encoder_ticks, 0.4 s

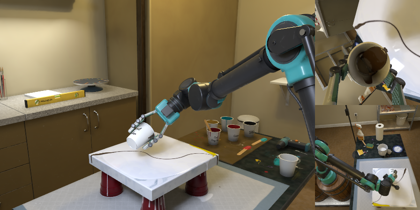R joints 24 28 118 52 87 -147, 901 -129 248, 37 70 -62, -70 -22 -67, 67. Camera 210 518 616, 66 -71 -25, -73 -68 0
2322,2362,3395,2639,3039,381,67

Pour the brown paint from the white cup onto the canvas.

2353,2410,3432,2764,3103,418,64
